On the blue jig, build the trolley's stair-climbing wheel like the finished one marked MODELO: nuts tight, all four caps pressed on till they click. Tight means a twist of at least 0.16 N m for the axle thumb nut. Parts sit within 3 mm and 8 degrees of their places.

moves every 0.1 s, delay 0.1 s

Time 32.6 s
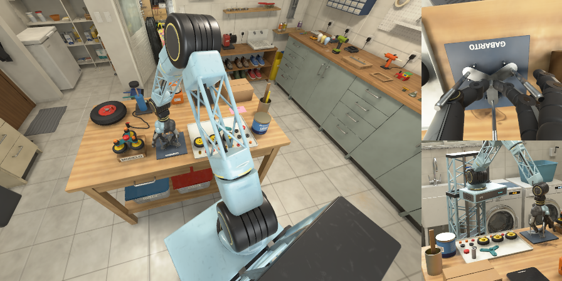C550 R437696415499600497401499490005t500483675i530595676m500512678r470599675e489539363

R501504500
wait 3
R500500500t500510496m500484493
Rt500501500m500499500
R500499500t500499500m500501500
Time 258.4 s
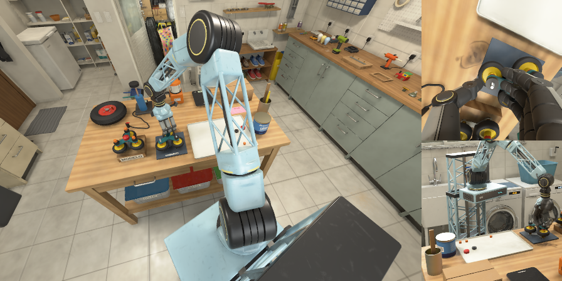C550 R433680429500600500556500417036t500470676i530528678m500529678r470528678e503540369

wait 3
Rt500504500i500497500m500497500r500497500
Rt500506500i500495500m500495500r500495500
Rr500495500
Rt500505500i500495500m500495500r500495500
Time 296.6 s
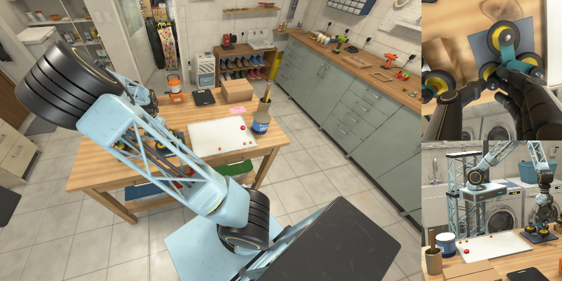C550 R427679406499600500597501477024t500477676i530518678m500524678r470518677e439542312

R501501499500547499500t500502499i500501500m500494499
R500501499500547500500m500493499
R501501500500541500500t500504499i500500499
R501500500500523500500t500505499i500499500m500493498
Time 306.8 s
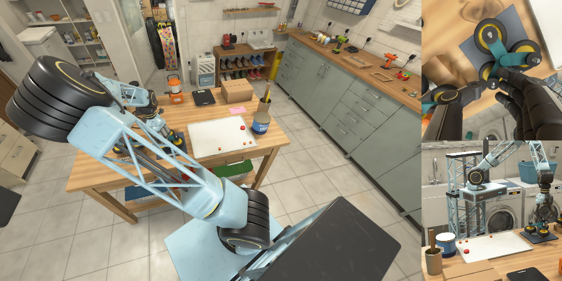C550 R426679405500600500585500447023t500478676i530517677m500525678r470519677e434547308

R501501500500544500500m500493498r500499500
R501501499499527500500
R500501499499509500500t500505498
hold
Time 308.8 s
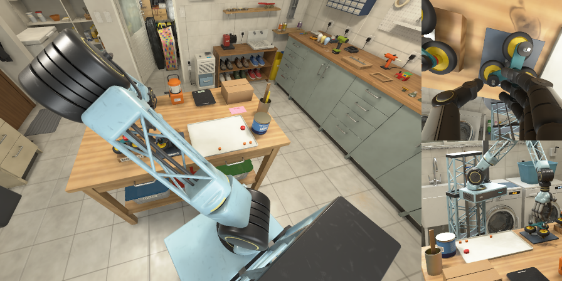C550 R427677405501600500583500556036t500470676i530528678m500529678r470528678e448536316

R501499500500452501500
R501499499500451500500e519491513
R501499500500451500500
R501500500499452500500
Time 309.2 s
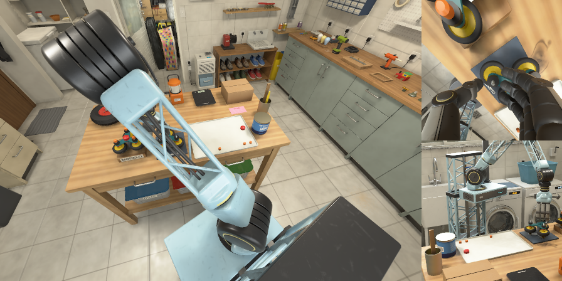C550 R427677404500600500523499597036t500470676i530528678m500529678r470528678e456531322

R501500500500452500500
R501500500500452500500
R501500500500451500500e516495513
R501499501500451501500
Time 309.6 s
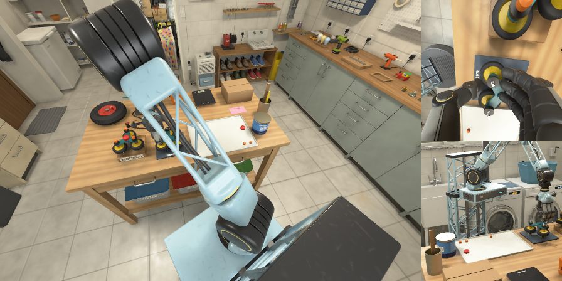C550 R427677405500600501444500583036t500470676i530528678m500529678r470528678e464529328

R501500500499452500500
R501500500499452500500
R500500501500451500500
R501499501500451500500
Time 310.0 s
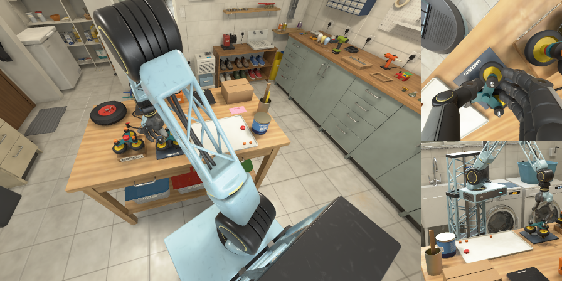C550 R427677405500600500405500532036t500470676i530528678m500529678r470528678e472527334

R501499501500452500500e514499511
R500500501500452501500
R500500501500452500500
R501500501500452500500
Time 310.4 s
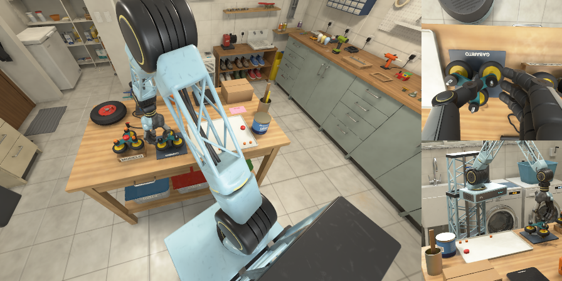C550 R427676405500600500412500452036t500470676i530528678m500529678r470528678e478526339

R499500501500451500500
R499500501500451500500
R500500501500452500500
R500500500499452500500e513502512
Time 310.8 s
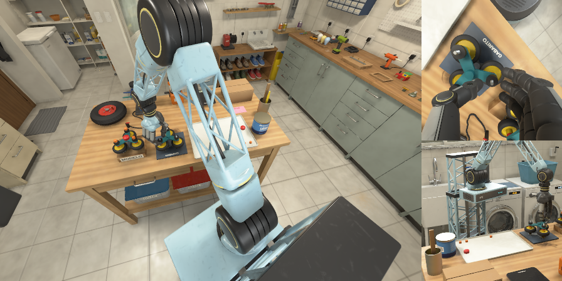C550 R427676405500600500459500409036t500470676i530528678m500529678r470528678e485527345

R499500500499451500500
R498501500500451500500
R500502500500452501500
R500505500500457501500
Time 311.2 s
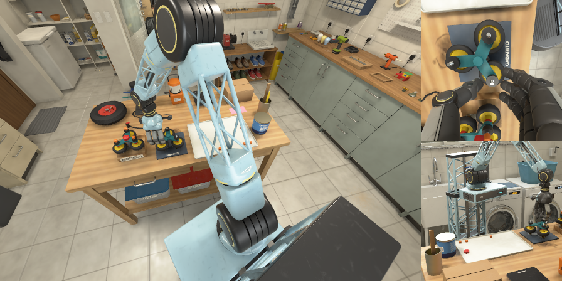C550 R427677405500600500531500405036t500470676i530528678m500529678r470528678e492529351

R500508500500465500500
R499507500500477500500
R499503500500490500500e506503507
hold
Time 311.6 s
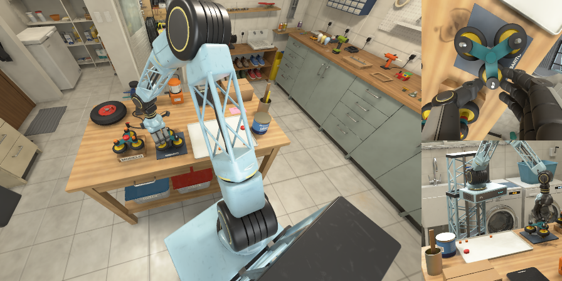C550 R426679405500600500563500423036t500470676i530528678m500529678r470528678e495531356

hold
hold
hold
hold
hold
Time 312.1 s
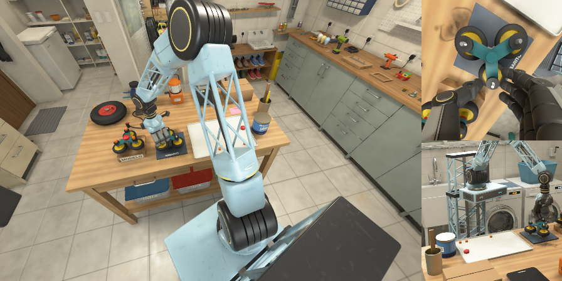C550 R426680405500600500563500422036t500470676i530528678m500529678r470528678e495531356

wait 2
Rt500504500i500497500m500496500r500497500
Rt500505500i500496500m500495500r500496500
Rt500505500i500496500m500495500r500496500
Rt500505500i500496500m500495500r500496500
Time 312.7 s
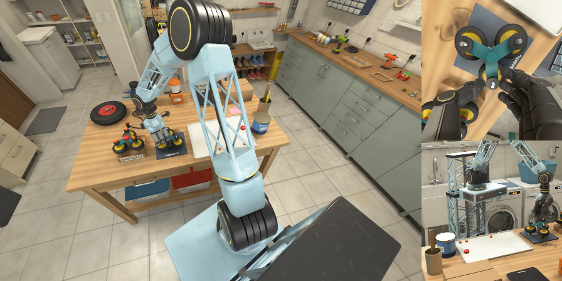C550 R426680405500600500563500422028t500474676i530525678m500525678r470525678e495531356

Rt500505500i500496500m500500499r500496500
Ri500496501m500501500r500496501
Rt500504499i500499500m500496499r500499500
Rt500508496i500498498m500492498r500497498
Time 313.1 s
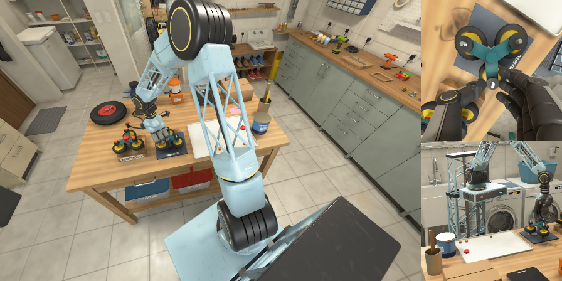C550 R426680405500600500563500422025t500477676i530521678m500526678r470521678e495531356

R501500500500511500500t500511496i500496498m500490498r500496498
R501500500500530500500t500509496i500498499m500492498r500498499
R502500500500544500500t500510497i500497500m500490498r500497500
R502500499500549500500r500498500
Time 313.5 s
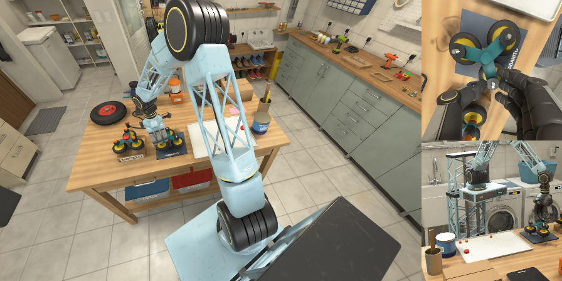C550 R427680406500600500529500404022t500479675i530518676m500525678r470518677e492530353

R502500499500549500500t500509497
R502500499500549500500i500500499m500491498
R502500499500549500500t500507498i500501500m500492498r500501500e481497484
R501500498500549499500m500493498r500502500
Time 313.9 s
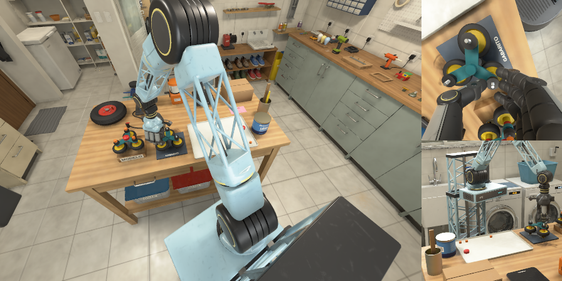C550 R427680406499600500457500410022t500478675i530517676m500524679r470517677e485528347

R501500498500549499500t500506498i500502501m500492498
R501501498500549500500t500506498m500493498
R501500498500549500500
R501500497499549500500
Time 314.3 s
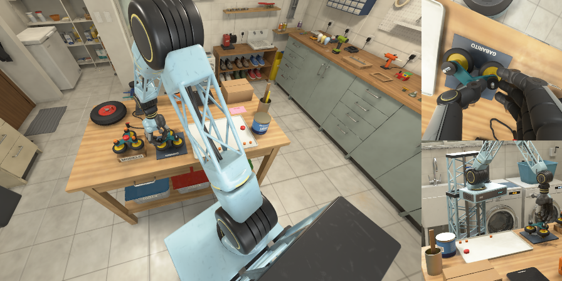C550 R427680405500600500407500463023t500478676i530518677m500524679r470519677e478528341

R500501497499548500500
R500501498500548500500
R500500497500549499500e480502483
R499500497500549499500
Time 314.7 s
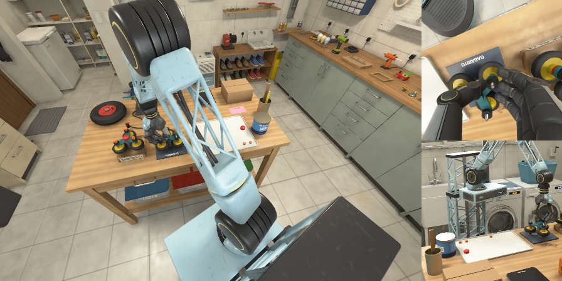C550 R428679405500600500406500535023t500478676i530519677m500524679r470519677e471528335

R499501498500549500500
R499501498500549500500
R499501498500549500500
R498501498500549500500
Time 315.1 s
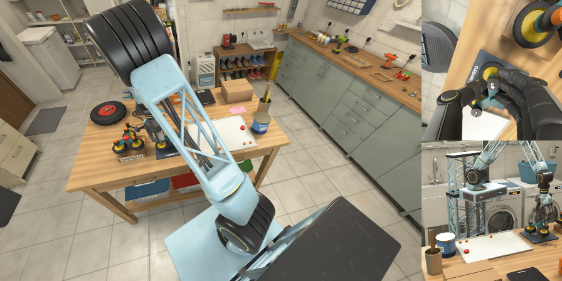C550 R427680405500600500454500589023t500478676i530519677m500525679r470519677e463530329

R498501499500549500500e479507485
R499501499499548500500t500506498m500491498
R498501499500548500500
R499501500500549500500
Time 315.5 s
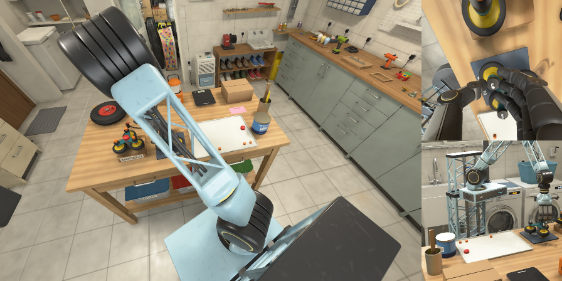C550 R427680405500600500526500597023t500479675i530519677m500525679r470519677e455532323

R499501500500549500500e478511484
R499501500500549500500
R499501500500549500500
R500501500499548500500
